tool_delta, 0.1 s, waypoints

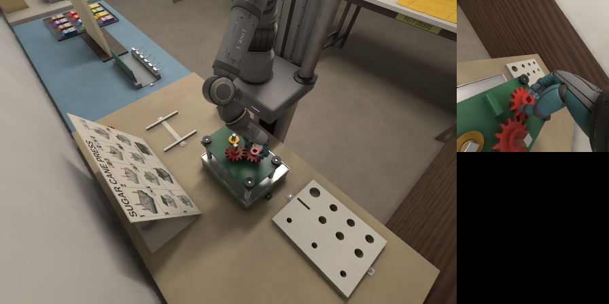R 76 513 342, 2 100 0, 86 -2 -51, 21, tips 13 21 104, 18 55 106, 4 53 105. Base. Camera 718, 0 83 55, 100 1 0

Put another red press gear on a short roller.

R500501504499499500486t502518495i499488496m500496499 B500499500
